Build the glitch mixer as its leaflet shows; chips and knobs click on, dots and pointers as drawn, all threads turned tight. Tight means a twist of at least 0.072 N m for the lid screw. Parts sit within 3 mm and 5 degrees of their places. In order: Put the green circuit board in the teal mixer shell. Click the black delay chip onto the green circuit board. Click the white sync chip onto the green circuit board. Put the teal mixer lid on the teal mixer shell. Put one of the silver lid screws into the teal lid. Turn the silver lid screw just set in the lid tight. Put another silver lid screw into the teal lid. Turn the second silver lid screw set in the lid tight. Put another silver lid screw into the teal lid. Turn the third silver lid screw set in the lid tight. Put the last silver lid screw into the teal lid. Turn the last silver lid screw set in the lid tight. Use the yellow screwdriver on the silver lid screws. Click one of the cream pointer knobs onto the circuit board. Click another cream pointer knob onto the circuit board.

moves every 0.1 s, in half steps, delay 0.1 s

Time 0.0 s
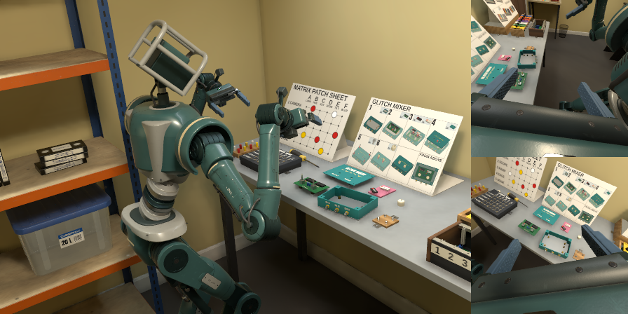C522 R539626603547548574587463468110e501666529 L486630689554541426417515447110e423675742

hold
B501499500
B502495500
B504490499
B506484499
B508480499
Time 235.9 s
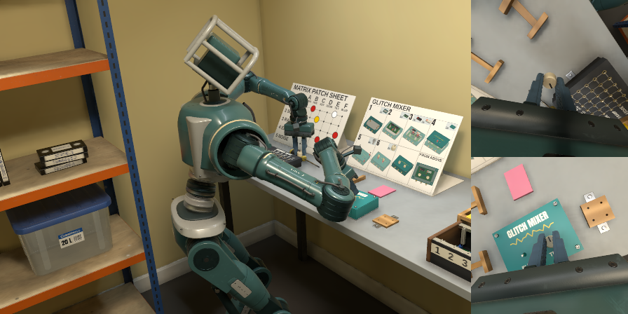C522 R585693618548586518536500407013e551656534 L547685700500600500410500545023e496619755

R540468442499512502540 L511500472500514500500
R551470430499518502540 L520500445500526500500
R554472424498520504540 L528500422500538500500
R556476421498520504540e481468467 L534502410500544500500
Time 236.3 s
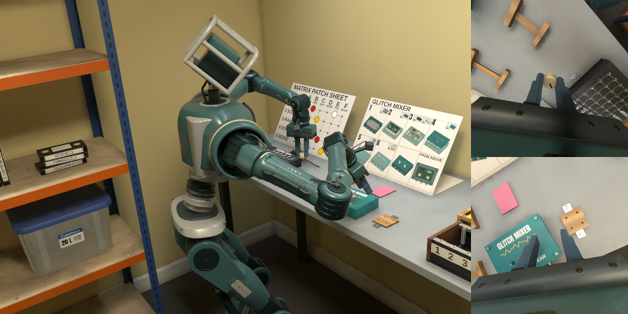C522 R593686606548586514527500404044e548651527 L549685693500600500416500555023e503618751

R556480421499522502540 L534502405500546500500
R554482424499520502538 L534500405500548500500
R551484430499518502500 L534500405498548499500e565494424
R540488446499514502500 L535500403499546497500e560500421
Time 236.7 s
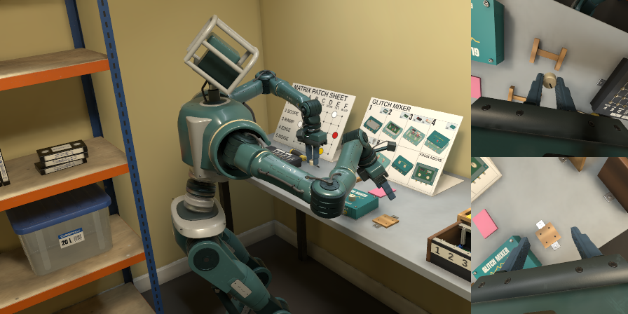C522 R605681588548588506511500401080e544645520 L557685673500600501441499581023e520618737

R525490466499508502500 L535500403499546497500e554508420
R511494483 L534502405498546499500e549506413
L535506408498546499500e541510413
L532518413501540498500
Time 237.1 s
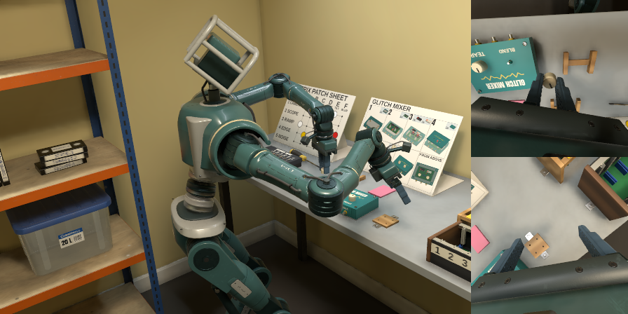C522 R611679579547588502504500400100e542643519 L564685651500600501473499596023e533619718

L529530425499530497500
L519530447498516499500
L512524468498506499500
L507514488
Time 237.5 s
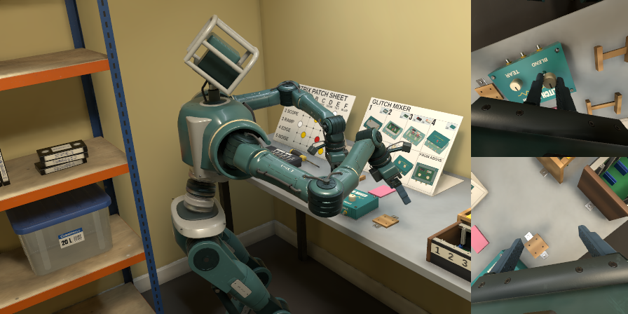C522 R611679579547588502504500400100e542643519 L570691635500600501496499600023e539624701

L502504496
hold
hold
L500504500502498501500
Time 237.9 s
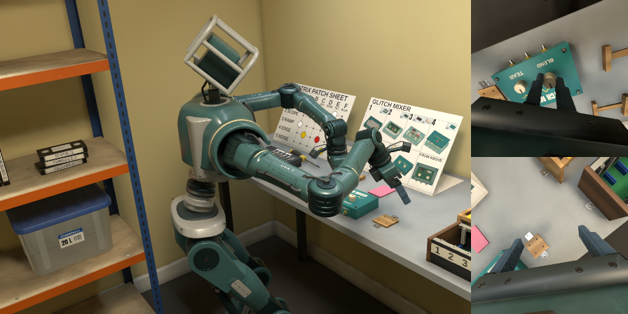C522 R611679579547588502504500400100e542643519 L571692633501600500497500600023e539625700

L501508503502496501500
L501512503500496500500
L501516503500496500500
L500518500
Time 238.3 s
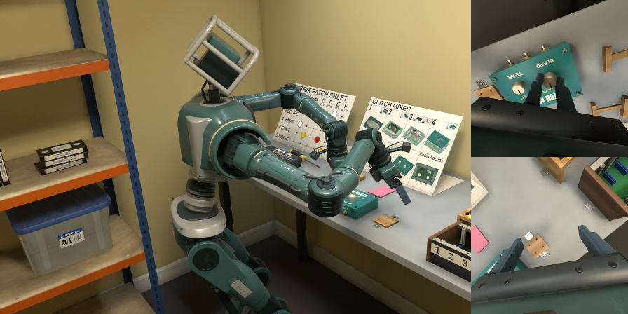C522 R611679579547588502504500400100e542643519 L571694633501600501495499600023e539626699

L500516500
L500514500
L500510500
hold
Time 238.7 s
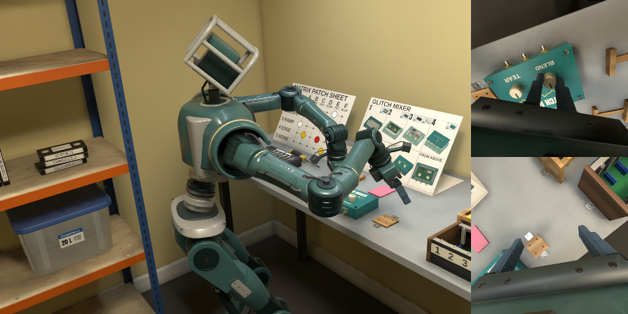C522 R611679579547588502504500400100e542643519 L571697633500600501494499600023e539627699

hold
L500502500500500500510
L500500500500500500508
hold
